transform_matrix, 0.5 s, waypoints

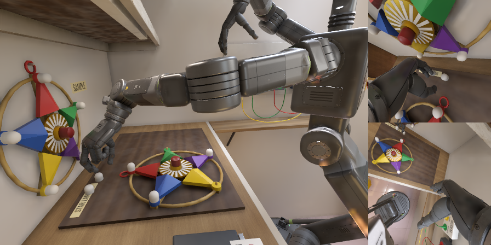R 271 155 1271, -33 -24 -91, 78 48 -40, 96, tips 15 -12 123, 21 106 124, 4 106 125, -13 107 122, -28 104 102. L 402 683 934, 0 -1 -100, 7 -100 1, 32, tips 15 -23 124, 24 -70 126, 7 -70 125, -10 -40 66, -21 -39 59. Base. Camera -116 823 1211, 69 -65 -31, -69 -72 -4
right matrix: -0.537 0.778 -0.327 0.271 0.843 0.482 -0.239 0.155 -0.028 -0.404 -0.914 1.271; gripper: 0.096; thumb: 0.015 -0.012 0.123; index: 0.021 0.106 0.124; middle: 0.004 0.106 0.125; ring: -0.013 0.107 0.122; little: -0.028 0.104 0.102
left matrix: 0.998 0.066 -0.003 0.402 0.066 -0.998 -0.009 0.683 -0.003 0.008 -1.000 0.934; gripper: 0.032; thumb: 0.015 -0.023 0.124; index: 0.024 -0.070 0.126; middle: 0.007 -0.070 0.125; ring: -0.010 -0.040 0.066; little: -0.021 -0.039 0.059
base: 0.000 0.000 0.000

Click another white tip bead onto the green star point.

left matrix: 0.984 0.180 -0.003 0.433 0.180 -0.984 0.000 0.691 -0.003 0.000 -1.000 0.922; thumb: 0.015 -0.023 0.125
